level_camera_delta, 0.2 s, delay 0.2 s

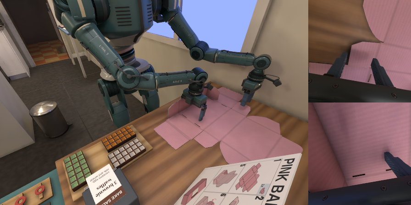R 179 498 566, -2 100 0, 61 1 -79, 110. L 468 466 604, -5 99 -10, -78 -10 -62, 56. Base. Camera 514, -2 60 80, 100 3 0

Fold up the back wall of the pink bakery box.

R496515499505500506501 L494527494500500500500 B500500500
